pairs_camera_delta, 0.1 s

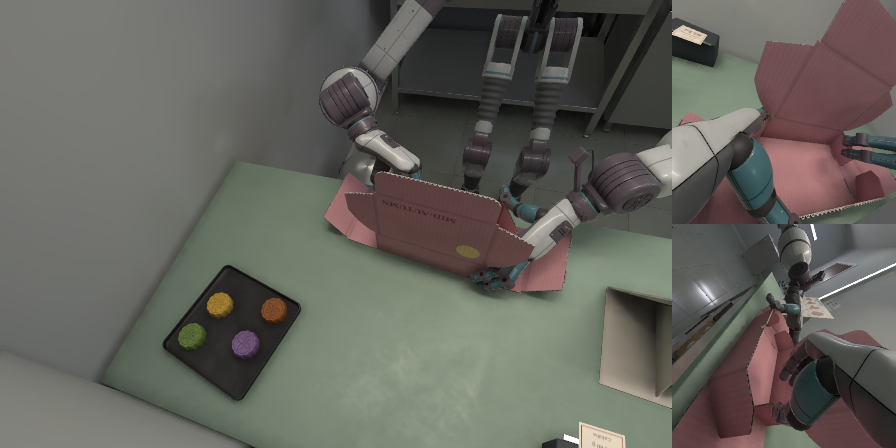R 129 -35 847, 1 92 39, 83 21 -52, 39, tips 21 28 153, 30 88 155, 6 88 155. L 310 19 819, -61 -1 79, 37 -89 27, 119, tips 22 45 130, 30 -160 131, 5 -160 132. Base. Camera 1654, -14 -55 -82

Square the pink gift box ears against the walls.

R: position x=-11 y=-18 z=-10 rotation rx=+7.1 ry=+11.9 rz=+2.5 grip=+1 thumb thumb_x=+0 thumb_y=+0 thumb_z=+0 index index_x=+0 index_y=+0 index_z=+0 middle middle_x=+0 middle_y=+0 middle_z=+0 | L: position x=+0 y=+1 z=+4 rotation rx=-0.4 ry=+0.0 rz=+0.2 thumb thumb_x=-3 thumb_y=-2 thumb_z=+1 index index_x=+0 index_y=+2 index_z=+1 middle middle_x=+0 middle_y=+1 middle_z=+0 | base forward=+0 left=+0 turn_left=+0.0
